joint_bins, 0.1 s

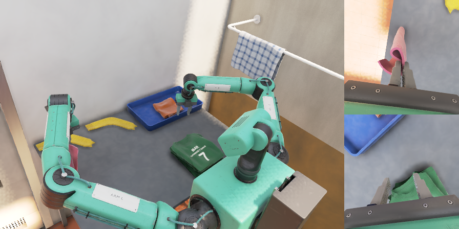R joints 112 48 -106 99 -80 85 -101, 616 -269 186, 9 0 -100, -50 -87 -4, 50. L joints 117 43 -110 73 -72 95 -152, 686 361 255, 0 2 -100, 1 -100 -2, 5. Torso joints 537. Base. Camera -193 639 1100, 56 -57 -61, -66 -75 9

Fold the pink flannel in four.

128 128 128 128 128 128 128 116 127 124 127 133 124 126 136 10 128 128 128 128
